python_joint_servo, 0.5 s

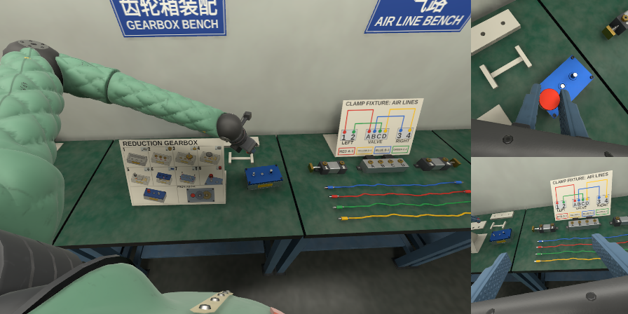R joints -14 47 68 135 -81 92 -10, 421 -583 1372, 77 40 -50, 46 -89 1, 110. L joints 95 48 -117 126 -134 51 66, 684 115 1044, 48 -27 -83, -49 -87 0, 25. Torso joints 833. Base. Head 16 47. Camera 136 19 1591, 65 19 -73, 28 -96 0
right.servo_j([-0.236, 0.819, 1.191, 2.357, -1.418, 1.605, -0.172])
right.gripper.move(0.110)
left.servo_j([1.665, 0.843, -2.040, 2.206, -2.343, 0.896, 1.160])
left.gripper.move(0.025)
torso.move(0.833)
base.move(0.000, 0.000, 0.000)
head.move(0.279, 0.820)

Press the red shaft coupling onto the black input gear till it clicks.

right.servo_j([-0.235, 0.820, 1.192, 2.358, -1.416, 1.606, -0.170])
left.servo_j([1.445, 0.800, -2.026, 2.173, -2.693, 0.926, 1.374])
left.gripper.move(0.001)
torso.move(0.832)
